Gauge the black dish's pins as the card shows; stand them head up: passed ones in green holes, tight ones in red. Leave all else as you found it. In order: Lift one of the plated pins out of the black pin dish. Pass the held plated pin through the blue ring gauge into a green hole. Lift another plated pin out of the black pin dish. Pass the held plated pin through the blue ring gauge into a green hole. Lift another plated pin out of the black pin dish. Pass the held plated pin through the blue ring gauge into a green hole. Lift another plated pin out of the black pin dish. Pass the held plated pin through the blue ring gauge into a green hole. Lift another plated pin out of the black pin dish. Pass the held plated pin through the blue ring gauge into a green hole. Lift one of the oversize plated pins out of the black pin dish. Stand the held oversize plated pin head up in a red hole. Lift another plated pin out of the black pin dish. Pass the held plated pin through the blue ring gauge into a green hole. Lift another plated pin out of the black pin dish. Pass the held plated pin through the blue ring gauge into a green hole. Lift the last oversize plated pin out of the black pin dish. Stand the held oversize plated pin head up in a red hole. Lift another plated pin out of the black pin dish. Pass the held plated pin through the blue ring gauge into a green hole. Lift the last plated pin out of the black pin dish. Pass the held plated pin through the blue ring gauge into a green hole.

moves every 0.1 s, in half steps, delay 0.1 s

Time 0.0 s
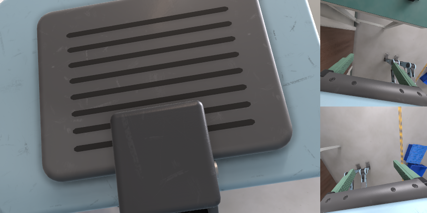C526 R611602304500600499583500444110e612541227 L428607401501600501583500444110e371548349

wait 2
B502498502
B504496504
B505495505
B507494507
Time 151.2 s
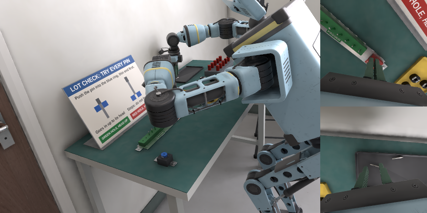C526 R501639635497600502520499598024e580579631 L489634515500600500506500600004e487591439

R491494492501404496493
R491494492501406496500
R491496492501410496497
R494504494499430498500e486500490
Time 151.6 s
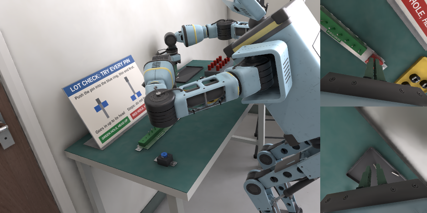C526 R499638634499600501452499588013e577579628 L489634516500600500506500600004e487591439

R496508495499452498500
R497504499500476500500
hold
hold
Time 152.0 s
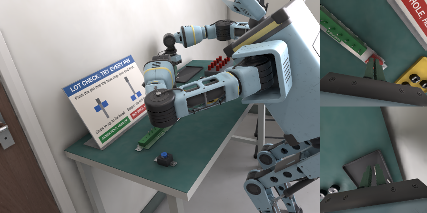C526 R499639633500600500428500569013e575579627 L489634516500600500506500600004e487591439

hold
L500508500
L500516500500500500510
L500514500500500500508
hold
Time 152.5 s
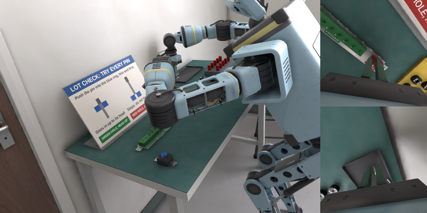C526 R499639633500600500428500569013e575579627 L489636515500600500506500600014e487592439

hold
R501502502 L500496500
R507508508500502500500 L500478500
R513516515499504498500 L501456502
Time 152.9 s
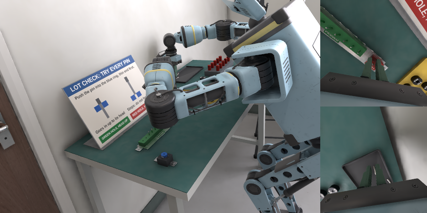C526 R499639633500600500428500570013e575579627 L489635515500600500506500600012e487592439

R512518511 L508430510504502499500
R504520505 L518414524511504496500e494464514
R500518500 L539416550525510494500e494470519
R500514500 L559428578537516490500e492484528
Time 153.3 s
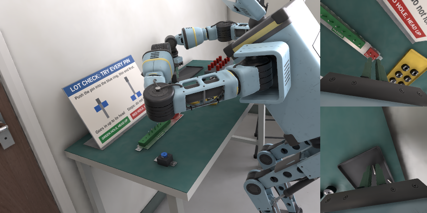C526 R501643635501600500429501571013e577581628 L492620519502600507508493599012e486587441

R500508500 L569434591544518488500e492496534
L572434592547516489500e493498532
L572434592548516491500
L570438593546516493500
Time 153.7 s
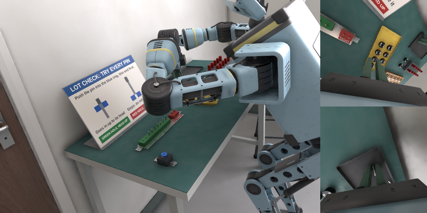C526 R501644635500600500429501571013e577582628 L507605538512592537518461590012e485584447

L566460594542514495500
L557484591536510495500
L537512570522506495500
L518530543e500514527
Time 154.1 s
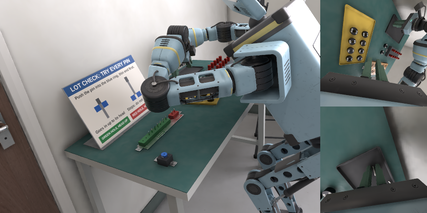C526 R501644635500600500429501571013e577582628 L520598557520578560524437574012e483587458

L506524519e499506511
L500508506
hold
hold
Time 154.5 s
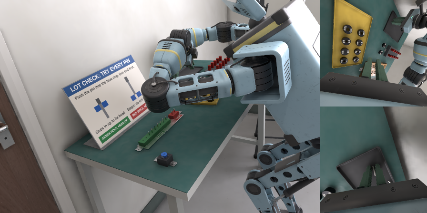C526 R501644635500600500429501571013e577582628 L522601561520577561524436573012e483590462

R500502500
R500500500502500499487
hold
hold
hold
